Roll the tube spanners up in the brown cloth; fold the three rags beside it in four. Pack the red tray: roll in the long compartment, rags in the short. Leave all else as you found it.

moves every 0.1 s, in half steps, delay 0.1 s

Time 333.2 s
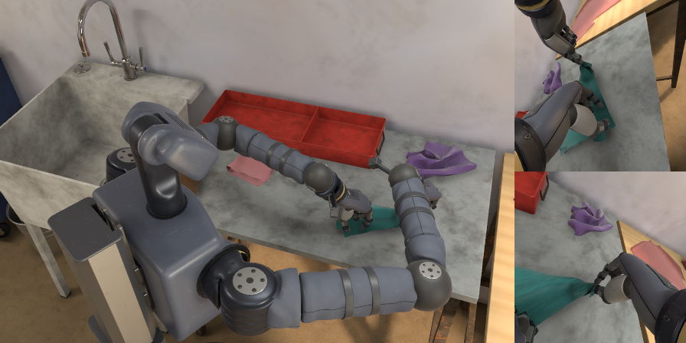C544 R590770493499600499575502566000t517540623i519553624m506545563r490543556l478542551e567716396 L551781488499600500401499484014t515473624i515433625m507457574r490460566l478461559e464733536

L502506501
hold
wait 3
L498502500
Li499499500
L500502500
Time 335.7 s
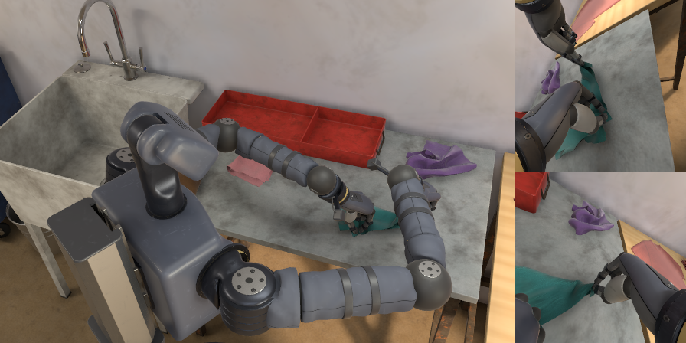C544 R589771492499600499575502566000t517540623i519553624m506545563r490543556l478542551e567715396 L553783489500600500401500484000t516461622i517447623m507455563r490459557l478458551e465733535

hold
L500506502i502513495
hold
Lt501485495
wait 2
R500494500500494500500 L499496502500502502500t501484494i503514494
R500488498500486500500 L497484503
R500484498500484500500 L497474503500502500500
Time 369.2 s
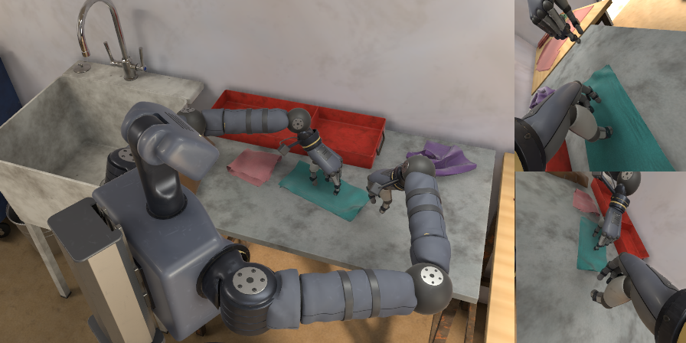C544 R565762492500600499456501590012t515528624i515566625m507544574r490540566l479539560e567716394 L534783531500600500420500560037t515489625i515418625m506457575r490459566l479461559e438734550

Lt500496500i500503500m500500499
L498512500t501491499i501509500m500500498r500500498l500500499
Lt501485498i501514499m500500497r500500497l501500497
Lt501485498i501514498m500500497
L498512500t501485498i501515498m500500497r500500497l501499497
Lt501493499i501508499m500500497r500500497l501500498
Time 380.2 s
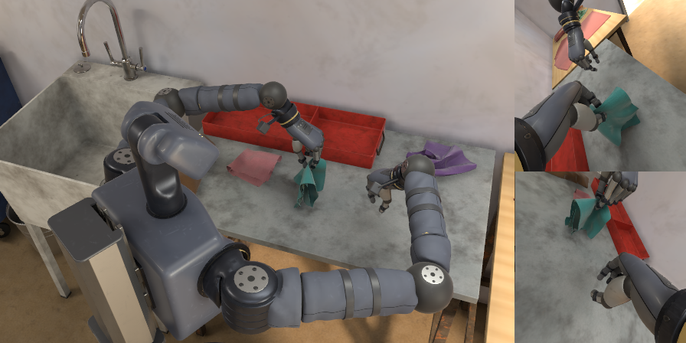C544 R565762493500600499455501589012t515528624i515566625m507544574r490540566l479539560e568716395 L520751521500600500410500544000t515458623i516443624m507455563r490457556l478458551e425720555

R508498484500504500500 L514500488500504500500 B500500514
R511500479500504500500 L517500486500506500500 B500500515
R514500474500506500500 L519500483500506500500 B500500517
R516500473500506500500 L520498481500506500500e524496496 B500500518
R516500471500506500500 L522498482500506500500e526494496 B500500520
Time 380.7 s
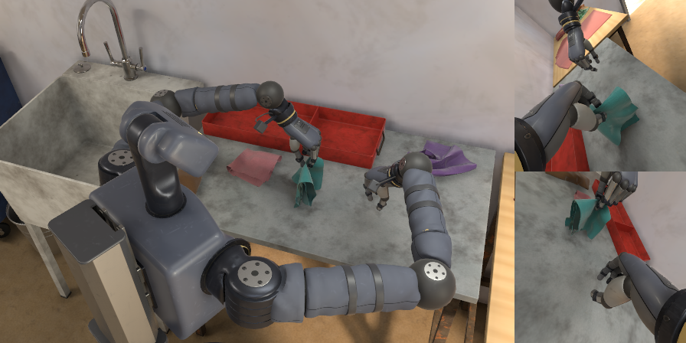C544 R563762495500600499454501589012t515528624i515566625m507544574r490540566l479539560e570716397 L518751523500600500410500543000t515458623i516443624m507455563r490457556l478458551e422720554

R517500469500506500500 L524500480500506500500e530498495 B500500521
R519500467500508500500 L525502477500508500500e532502494 B500500522
R520500464500508500500 L529500476500508500500e534502494 B500500522
R524500463500508500500 L531498476500508500500e535500493 B500500523
R524500461500508500500 L531498476502508500500e535498493 B500500523
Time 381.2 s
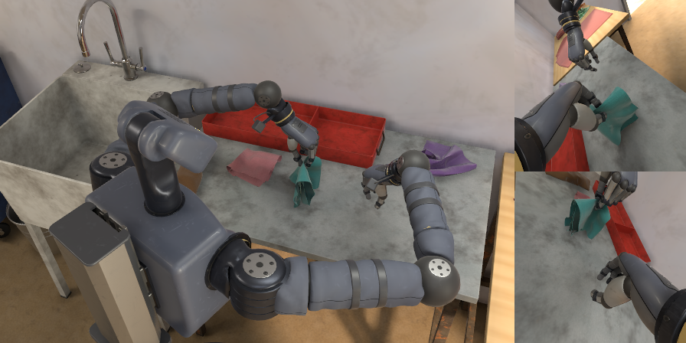C544 R562762496500600499452501588012t515528624i515566625m507544574r490540566l479539560e572716398 L517751523500600500409500542000t515458623i516443624m507455563r490457556l478458551e420720551

R521498460500508500500 L531500474502508500500e535496493 B500500523
R523498459500510500500e500492459 L531500474500510498500 B500500523
R523500459500510500500e499490455 L531498474500510498500 B500500523
R524500461500508500500 L531500474500508500500 B500500523
R524500461498508500500 L533500474500508500500 B500500522
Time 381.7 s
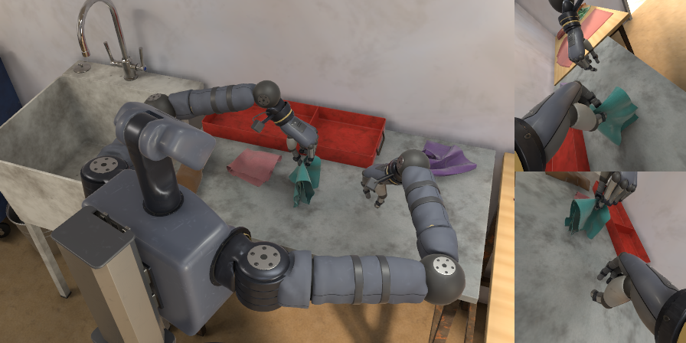C544 R562762497500600499452501588012t515528624i515566625m507544574r490540566l479539560e574715399 L516751524500600500409500542000t515458623i516443624m507455563r490457556l478458551e419719547

R524500461498510500500 L533500475500508500500 B500500521
R522500462500508500500 L531500476500508500500 B500500520
R522500462500508500500 L527500477500510500500 B500500519
R520500464500508500500 L525498477500508500500 B500500517
R519500469500508500500 L525498477500506500500 B500500516
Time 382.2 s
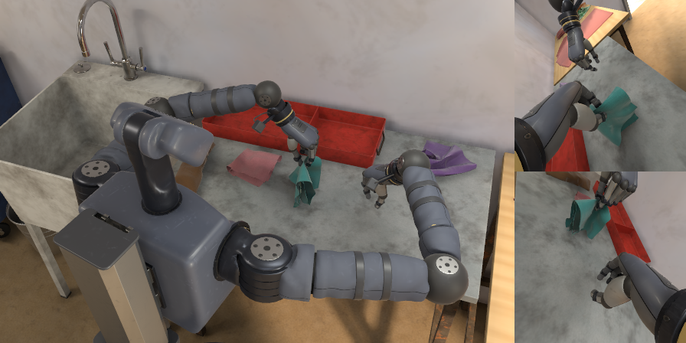C544 R562762496500600499453501588012t515528624i515566625m507544574r490540566l479539560e575714398 L517751523500600500409500542000t515458623i516443624m507455563r490457556l478458551e420719543

R518500471500506500500 L526500479500506500500 B500500514
R516500471500506500500 L522500482500506500500 B500500512
R514498474500506500500 L519500485500506498500 B500500510
R513498478500504500500 L517500486500506498500 B500500509
R510500483500504500500 L514500488500504500500 B500500507
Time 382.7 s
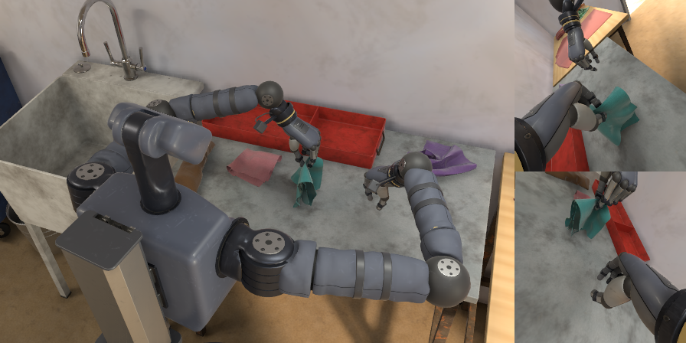C544 R563762495500600499454501589012t515528624i515566625m507544574r490540566l479539560e575714396 L518751522500600500410500543000t515458623i516443624m507455563r490457556l478458551e421720541

R507502486498504500500 L510500491500502500500 B500500504
R505500486 L510498491500502500500
R505500488500502500500 L509498494500502500500
R504500493 L505500495502502500500
R503500495500502500500 L503500497
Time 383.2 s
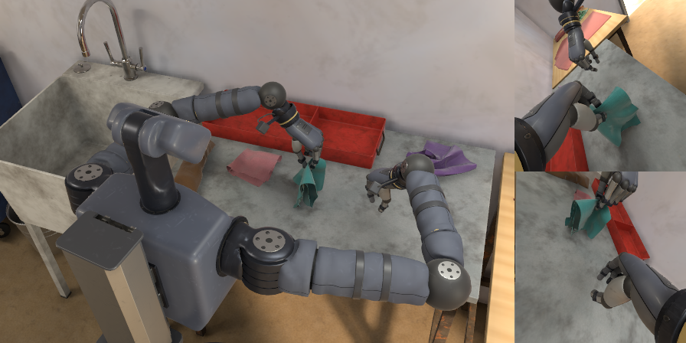C544 R565762492500600499455501589012t515528624i515566625m507544574r490540566l479539560e575714394 L520751521500600500410500544000t515458623i516443624m507455563r490457556l478458551e423720539

hold
hold
hold
hold
L492500494500494500500
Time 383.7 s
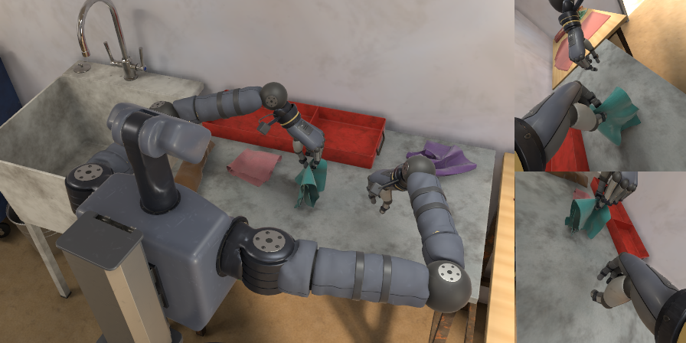C544 R565762492500600499456501590012t515528624i515566625m507544574r490540566l479539560e575713393 L521751521500600501411500545000t515458623i516443624m507455563r490457556l478458551e423719539

L486502485500488500500
L481502482500486500500
L479500482500486498500
L479502482498486499500
L479504482498486500500
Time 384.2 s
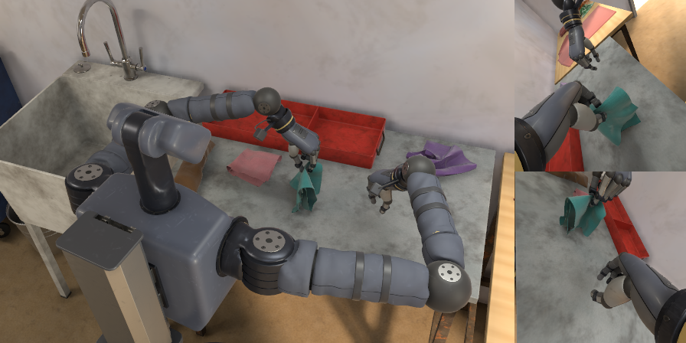C544 R565762492500600499456501590012t515528624i515566625m507544574r490540566l479539560e575713393 L517752517501600501407500536000t515458623i516443624m507455563r490457556l478458551e419720541

L477504483500486500500
L475502483500486498500
L474504486500486498500
L474504486500486498500
L474504488500488498500
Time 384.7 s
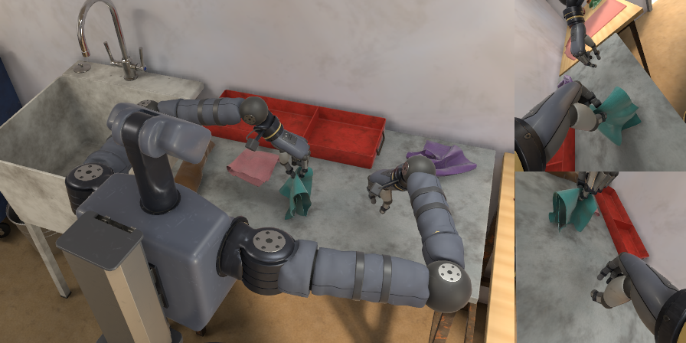C544 R565762492500600499456501590012t515528624i515566625m507544574r490540566l479539560e575713393 L510753512502600500402502521000t515458623i516443624m507455563r490457556l478458551e410720543

L474506488500488500500
L473506492498488500500
L472506494498490499500
L470506497500492498500
L468508497501494498500e466498504
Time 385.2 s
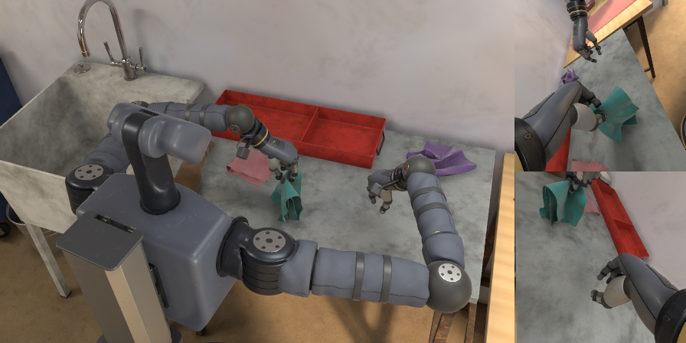C544 R565762492500600499456501590012t515528624i515566625m507544574r490540566l479539560e575713393 L502754510503600499401504510000t515458623i516443624m507455563r490457556l478458551e403722544

L467508500501494496500
L466508502499492496500
L464510505500492498500
L463510507500494498500
L463512507499496496500
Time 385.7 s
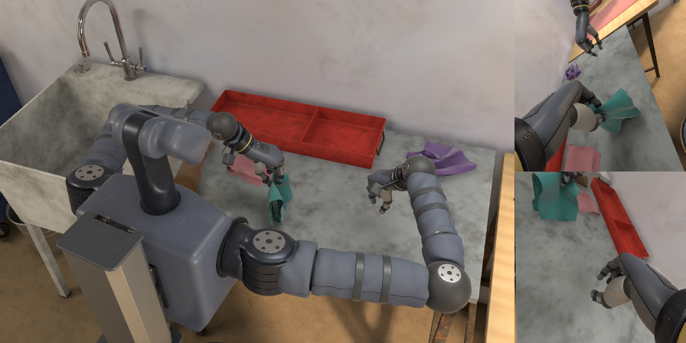C544 R565762492500600499456501590012t515528624i515566625m507544574r490540566l479539560e575714393 L493757510507600500400507504000t515458623i516443624m507455563r490457556l478458551e392723544

L465512508499496496500
L465514510499498496500
L468514512501500496500
L468514514501502496500
L470516513501502494500
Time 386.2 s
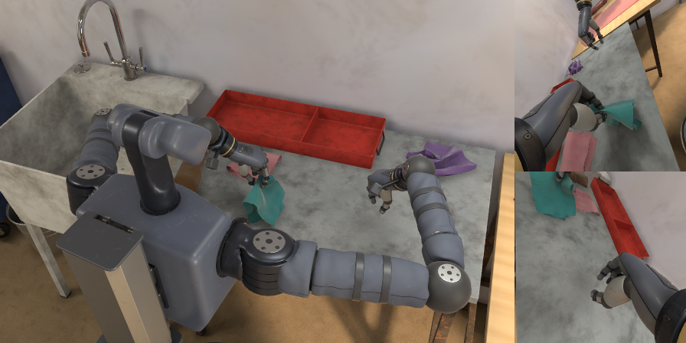C544 R565762492500600499456501590012t515528624i515566625m507544574r490540566l479539560e575714393 L484761513511599500401511502000t515458623i516443624m507455563r490457556l478458551e378726542

L470518513499504494500
L470518513499506494500
L473518515501508494500
L472520513501508494500
L472520513499508494500
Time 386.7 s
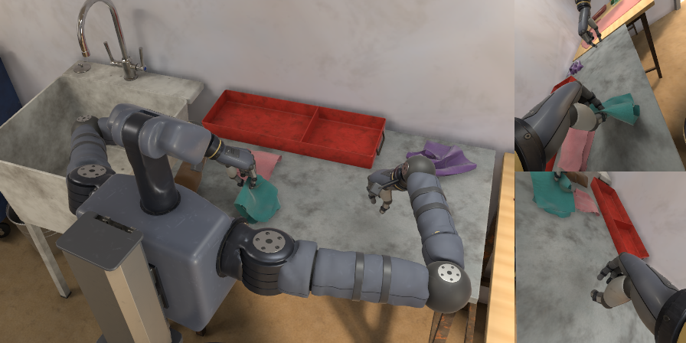C544 R565762492500600499456501590012t515528624i515566625m507544574r490540566l479539560e575714393 L476765517517599499402517507000t515458623i516443624m507455563r490457556l478458551e365728537

L472520513499510494500
L475520514499510494500
L475520514499508494500
L477518514499508494500e468490485
L476518512499508494500t502482492e470492485
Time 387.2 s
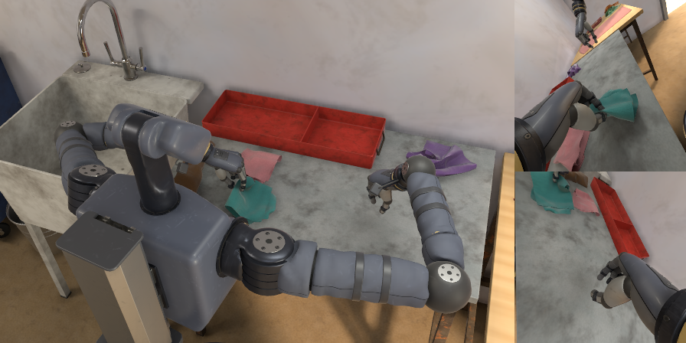C544 R565762492500600499456501590012t515528624i515566625m507544574r490540566l479539560e575714393 L469771521522597496404523515000t515458623i516443624m507455563r490457556l478458551e355728533

L476518512501508494500
L478518511499510494500
L479516513499510494500
L481516513499510494500
L480518511499510496500
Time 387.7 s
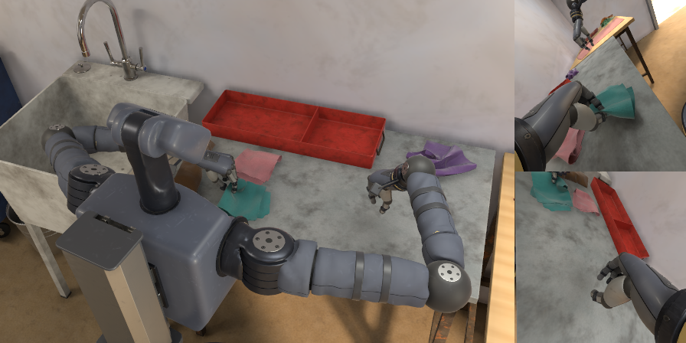C544 R565762492500600499456501590012t515528624i515566625m507544574r490540566l479539560e575713393 L463776525528596493407528523000t515458623i516443624m507455563r490457556l478458551e349729529

L482516511499510496500
L482514511499508496500
L484514510499508494500
L486514510499510494500
L487512507499508496500
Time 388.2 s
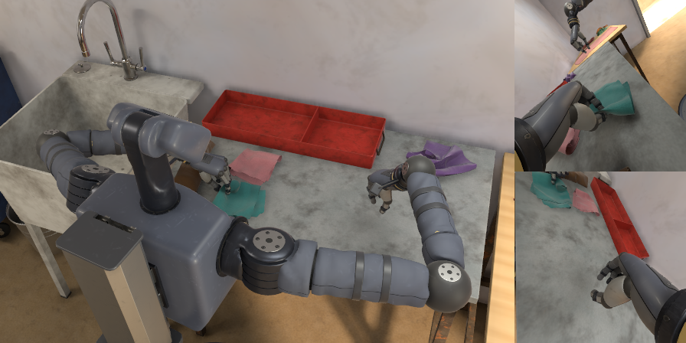C544 R565762492500600499456501590012t515528624i515566625m507544574r490540566l479539560e575713393 L458780527531594489411533531000t515458623i516443624m507455563r490457556l478458551e346731526

L493506504
hold
hold
L500500500
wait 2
L498500500t502484493i503516493
Lt502485494i503515494
L496498501500502502500t501490496i502512496m500500502r500501502l500501501
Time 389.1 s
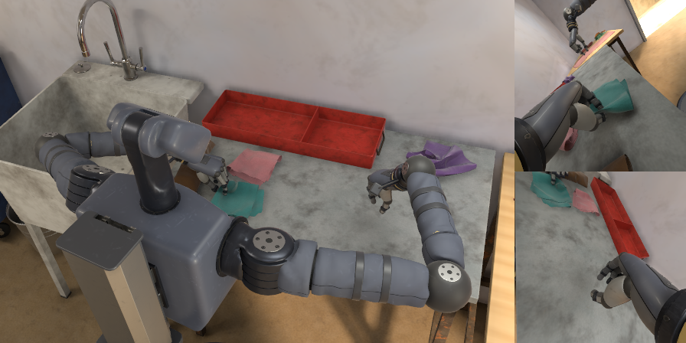C544 R565762492500600499456501590012t515528624i515566625m507544574r490540566l479539560e575713393 L457781528532594488412534533000t516458623i517443624m507455563r490457556l478458551e346731526

Lt500501499i500503499m500501504r500501504l501502505
L499498502t499508501i498497501m500501509r500503507
L497500503t499510501i498493501m500501506r500502508l501502506
L496500501500500502500t499511501i498492501r500501505l500501504
Lt500507501m500500502r500500502l500500503
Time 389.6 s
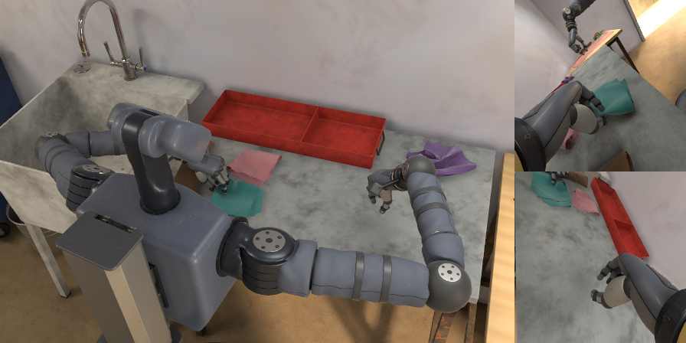C544 R565762492500600499456501590012t515528624i515566625m507544574r490540566l479539560e575713393 L456781529531594488412533534006t515468624i515438625m507456570r490460565l479461558e346731526

L498498500i499497500r500500501
Lt500503500i500496500m499500502r500500501
L496498501500500502500m499500502
Lt500503500i500496500
L496498501t500503500i500497500
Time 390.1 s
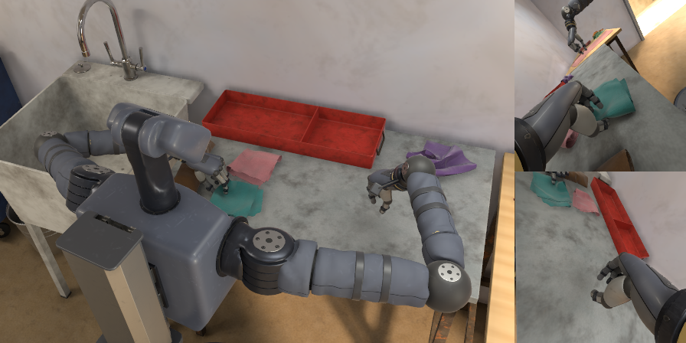C544 R565762492500600499456501590012t515528624i515566625m507544574r490540566l479539560e575713393 L455781529530595489411532534013t515473624i515433625m506456573r490460566l479461559e346730526

L496500501500500502500m500500501
L498500500
hold
hold
L496488501501498504500
L493476504502498510500
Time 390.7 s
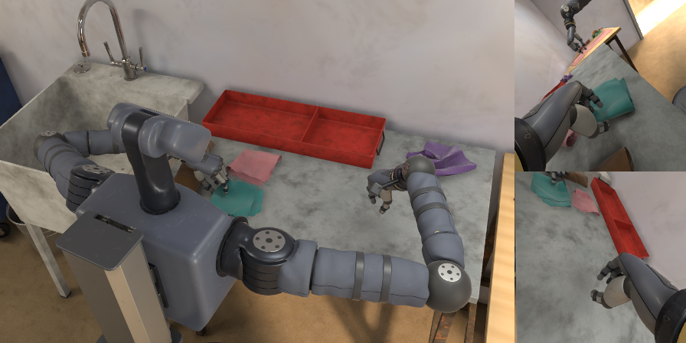C544 R565762492500600499456501590012t515528624i515566625m507544574r490540566l479539560e575713393 L455780529528595489411530534017t515476624i515431625m506456574r490460566l479461559e345729526

L491468504505498511500
L492466502505496513500
L498464500506494515500
L502462501506492515500e512476514
L509462502504490516500e514476517
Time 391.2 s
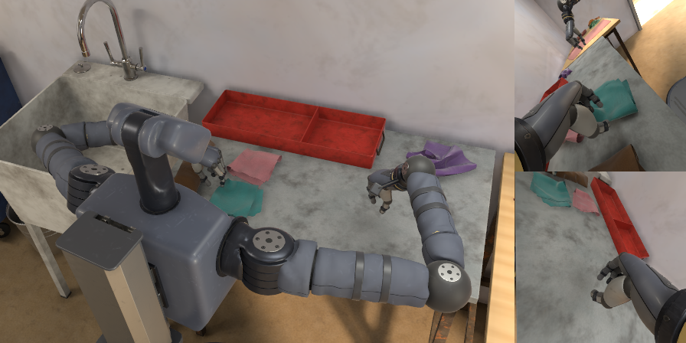C544 R565762492500600499456501590012t515528624i515566625m507544574r490540566l479539560e575713393 L453771530517598494407518531017t515476624i515431625m506456574r490460566l479461559e346724528

L515464503504488516500e524480521
L521466501503486514500
L523470503503486514500
L525474502503486512500
L523478503502486510500
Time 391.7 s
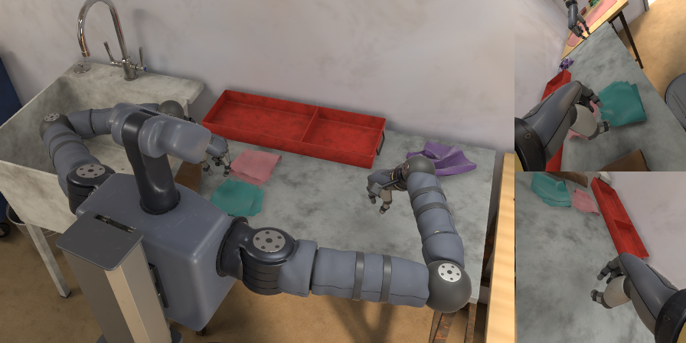C544 R565762492500600499456501590012t515528624i515566625m507544574r490540566l479539560e575713393 L457762531504600499402504520017t515476624i515431625m506456574r490460566l479461559e354719534

L515488501
hold
L498500500
hold
hold
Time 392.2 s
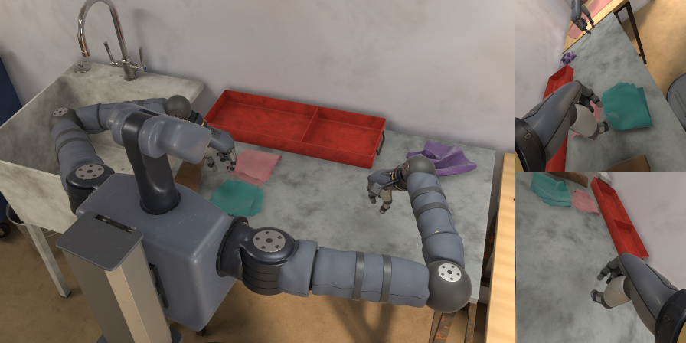C544 R565762492500600499456501590012t515528624i515566625m507544574r490540566l479539560e575713393 L460760531500600500401500515017t515476624i515431625m506456574r490460566l479461559e357718535

hold
R509498510500502500500t500499500i500501500 L506496499
R515494521500506500500t500498500i500502500 L512494499500502500500
R521494528500508500500 L516492500500504500500
R524496531502508500500t500498500i500502500 L519490502500506500500
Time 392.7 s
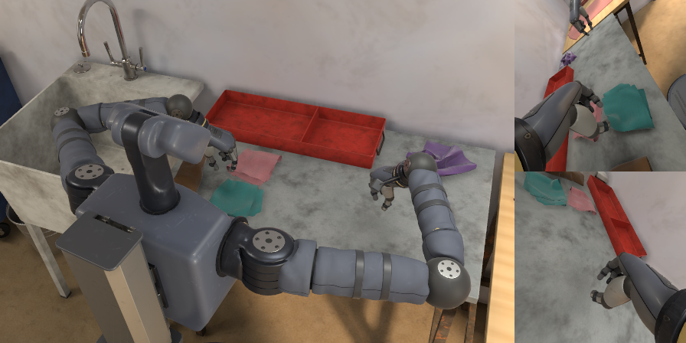C544 R568761496500600499459501591014t515526624i515567625m507544574r490540566l479539560e575714397 L462759531500600500401500516017t515476624i515431625m506456574r490460566l479461559e359718537

R525496533502508500500 L520490499500506500500
R525496533500508500500t500498500i500502500 L520492499500506500500
R527496537500508500500t500499500 L523492501500506500500
R528496539502508500500t500498500i500502500 L525490502500508500500t500499500
R530498540502510500500 L527492502500508500500
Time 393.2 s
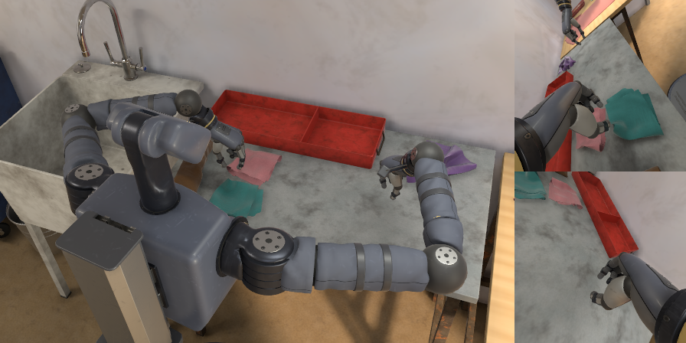C544 R575760506500600499466500594018t515524624i515570625m507544574r490540566l479539560e576715406 L468756531500600500403500523017t515475624i515431625m506456574r490460566l479461559e366718540

R530498540502510500500t500498500i499502500 L527492502500508500500
R531498542501510498500 L529494501500510500500
R531498542500510498500t501498500i500502500e498494542 L529496501500510500500
R531500542500510500500t500498500 L529498501500508500500t500495499i500504499m500500499r500500499l500500499
R531500542502510500500 L532498503500510500500t501500500i499500500m501500500r500500501l500501500
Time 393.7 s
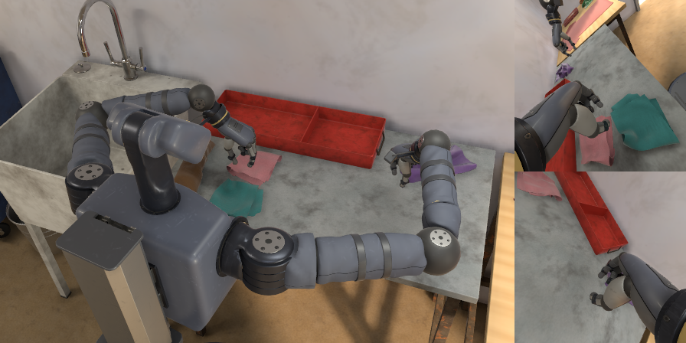C544 R584760517500600500476500597021t515522624i515572625m507544574r490540566l479539560e576715417 L476755532500600500405500531015t515474624i515432625m506456574r490460566l479461559e376718542

R530502540502510500500t500499500 L533500502500510500500t500496499i500503499m500500499r500500499l501500500
R530504540500510500500t500499500i500501500 L533500502500510500500t500501500i500498500m500500501r500500501l500500501
R530508540500510498500 L532500503500510500500t500497500i501503500m500500499r500500499l500500499
R530508538500510498500 L532500503500510500500t500502501i500499501m500500501r500500501l500500501e536494506
R527508537500510500500 L532500503500510500500t500498500i500502500m500500499r500500499l501500500
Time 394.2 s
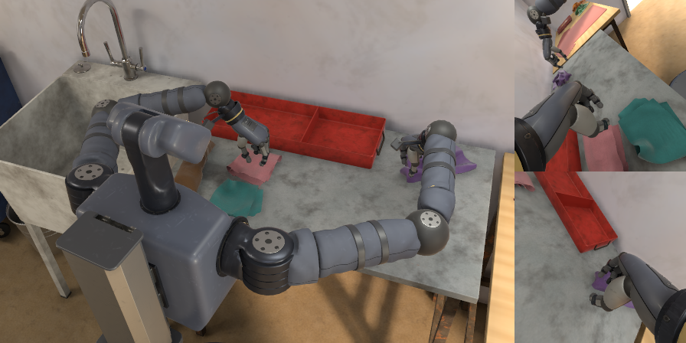C544 R593762528500600500485500599023t515520624i515573625m507544574r490540566l479539560e573716430 L485755532499600500409500540012t515471624i516433625m506456574r490460566l478461559e387719544

R527508535502510500500t500499500 L530498503500510500500t500502500i499499500m500500501r500500501
R524510531501508498500 L530498503500510500500t500502500
R522512530500506498500i500501500 L527500502500510498500
R521510526500506500500 L525500502501510498500
R518508522500506500500 L521500503502508500500
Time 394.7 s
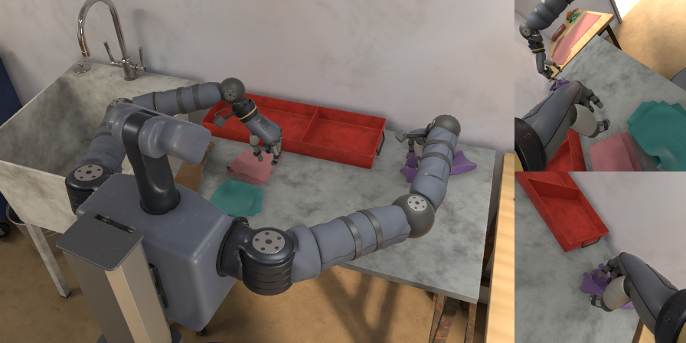C544 R600764537499600500492500600024t515520624i515574625m507544574r490540566l479539560e569717442 L493755533500600500413500549014t515474624i515433625m507456575r490460566l479461560e396719544

R510504514 L513498501500504500500
R503500503
L500500498
hold
R500500500
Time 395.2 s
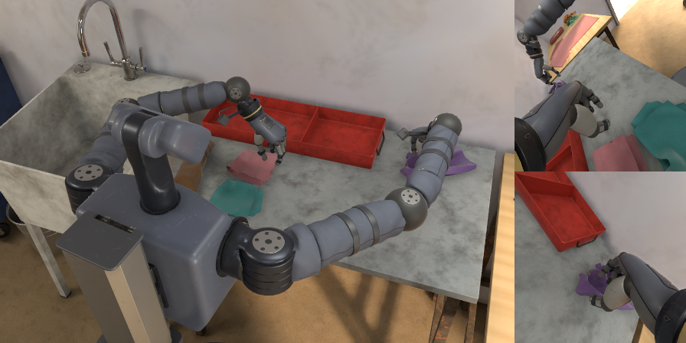C544 R601765538500600500494500600024t515520624i515574625m507544574r490540566l479539560e567717445 L495755533500600500414500551014t515474624i515433625m507456575r490460566l479461560e398719544

hold
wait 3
R502508501500502500500
R507516502498502499500t500499500
R507520502498502499500
R507522502498502500500i500501500
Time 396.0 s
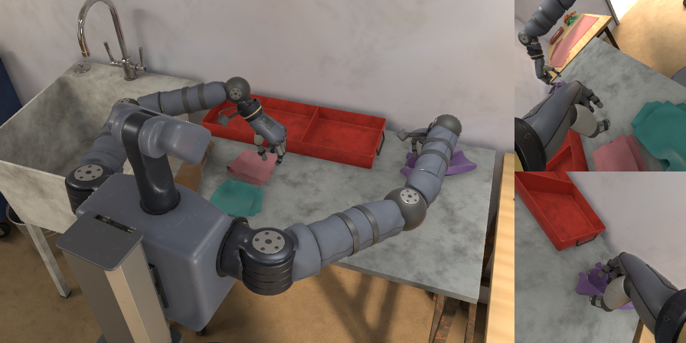C544 R602767539500600499495501600025t515520624i515574625m507544574r490540566l479539560e567718447 L495755533500600500414500551014t515474624i515433625m507456575r490460566l479461560e398719544

R507524502498502500500
R505526503498502499500
R502526501
R502526500498500500500
R502526500
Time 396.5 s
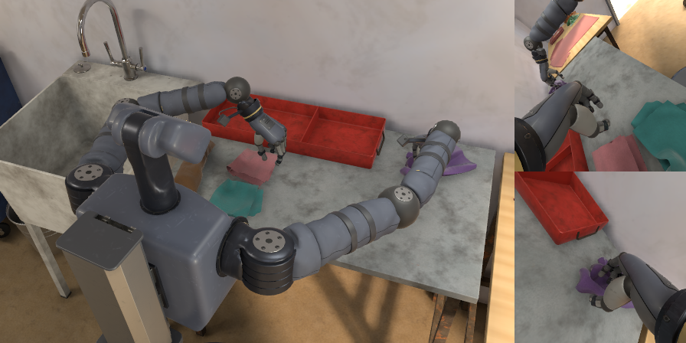C544 R603774539501600497496503600026t515519624i515575625m507544574r490540566l479539560e565720450 L495755533500600500414500551014t515474624i515433625m507456575r490460566l479461560e398719544

R500524500
R500522500
R500518500
R500510500
hold
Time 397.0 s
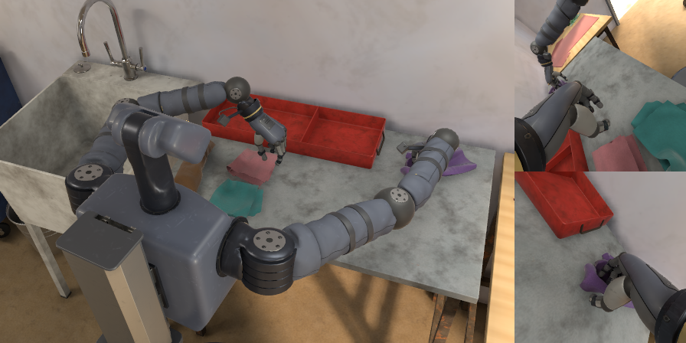C544 R604780539500600497496503600026t515519624i515575625m507544574r490540566l479539560e563724452 L495755533500600500414500551014t515474624i515433625m507456575r490460566l479461560e398719544

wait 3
Rt500502500i500498500
Rt500504500i500497500
Rt500502500i500498500
Rt500503500i500497500
hold
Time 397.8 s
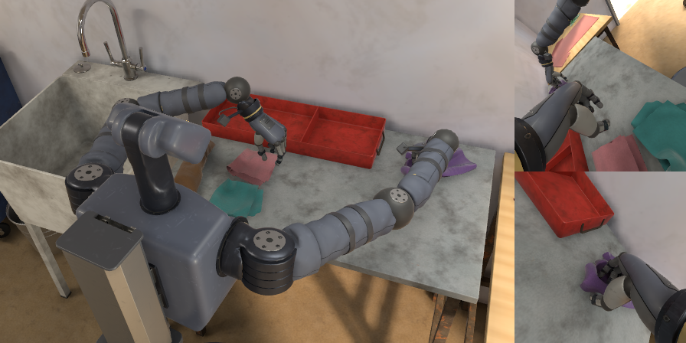C544 R603780539500600497496503600021t515522624i515572625m507544574r490540566l479539560e563724452 L495755533500600500414500551014t515474624i515433625m507456575r490460566l479461560e398719544

Rt500503500i500497500
Rt500501500
Rt500502500i500498500
Rt500506499i500494499m500500499r500500499l500500499
Rt501511498i501489498m500500497r500500497l501500497
Rt501511498i501489498
Rt501508498i501492498m500500497r500500497
Rt500506499i500495499m500500497r500500497l500500498
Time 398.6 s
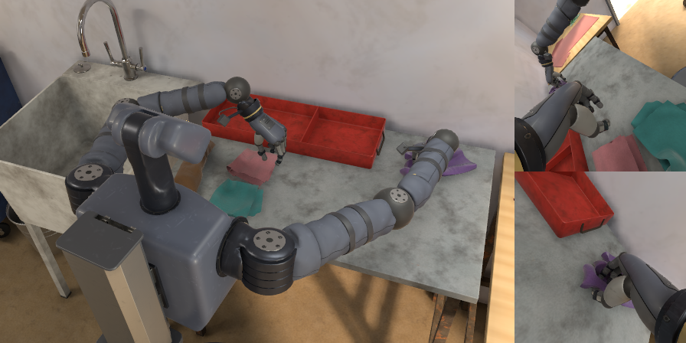C544 R603780539500600497496503600002t516534622i516560623m507544571r490540563l479539557e563724452 L495755533500600500414500551014t515474624i515433625m507456575r490460566l479461560e398719544

Ri500496499m500500497l500500498
Rt500503500m500500497r500500497l500500498
Rt500503500i500497500m500500497r500500497l500501498
Rt500503500i500497500m500500497l500501498
Rt500504499i500497499m500500497r500501498l500501498
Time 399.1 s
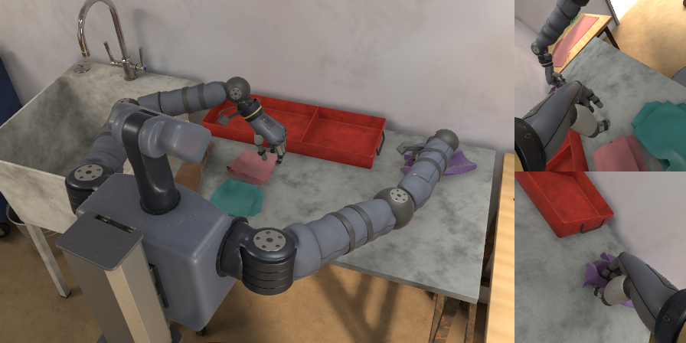C544 R603781539500600497496503600000t516539622i516555623m507544566r490540559l479540554e563724452 L495755533500600500414500551014t515474624i515433625m507456575r490460566l479461560e398719544

Rt500505499i501495499l500501498
Rm500501498r500501498
Rr499501499
Rt500506498i501494498r499501499l500501499
Rt500507498r499502499
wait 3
R496500491i501493498e513492476
